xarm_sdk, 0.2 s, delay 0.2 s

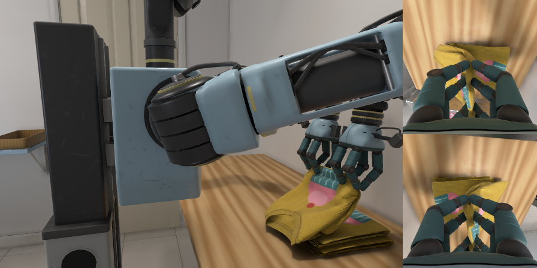R 468 -102 934, -14 0 -99, -99 0 14, 0, tips 18 -9 128, 19 6 127, -19 9 129, -19 -9 129. L 464 14 933, -14 0 -99, 99 1 -14, 0, tips 19 9 128, 19 -7 128, -19 -11 129, -19 8 128. Base. Camera 5 -548 1140, 24 96 -17, 97 -24 0
right.set_servo_cartesian([468.5, -102.0, 933.7, 172.0, 0.0, -89.9])
right.set_gripper_position(0)
right.move_thumb(18.2, -9.3, 127.8)
right.move_index(18.6, 5.9, 126.9)
right.move_middle(-18.6, 8.8, 128.7)
right.move_ring(-18.6, -9.5, 128.8)
left.set_servo_cartesian([464.1, 13.9, 933.4, -172.0, -0.1, 90.3])
left.set_gripper_position(1)
left.move_thumb(19.3, 9.2, 128.4)
left.move_index(18.6, -7.1, 127.8)
left.move_middle(-18.6, -10.7, 129.4)
left.move_ring(-18.6, 7.9, 128.0)
base.move(0.0, 0.0, 0.0)

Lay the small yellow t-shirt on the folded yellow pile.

right.set_servo_cartesian([500.5, -101.8, 907.7, 171.4, 0.2, -89.9])
right.move_thumb(18.4, 9.3, 117.6)
right.move_index(18.6, -20.6, 108.9)
right.move_middle(-18.6, -20.9, 109.1)
right.move_ring(-18.6, 20.5, 108.4)
left.set_servo_cartesian([496.3, 13.9, 906.7, -171.0, -0.1, 90.3])
left.set_gripper_position(0)
left.move_thumb(19.0, -10.1, 118.1)
left.move_index(18.6, 20.5, 109.3)
left.move_middle(-18.6, 21.5, 108.1)
left.move_ring(-18.6, -21.5, 108.2)
base.move(-0.1, 0.2, 0.0)
